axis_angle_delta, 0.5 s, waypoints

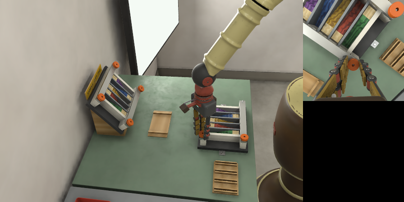R 500 183 80, 0 0 -100, -63 77 0, 27. Base. Camera 451 1081 1022, 20 -73 -65, -98 -19 -8

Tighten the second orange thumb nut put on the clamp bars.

position: 0.1 0.1 0.0; rotation: 0.03 -0.04 -1.00 7.3; gripper: 3.8
base: 0.0 0.0 0.0
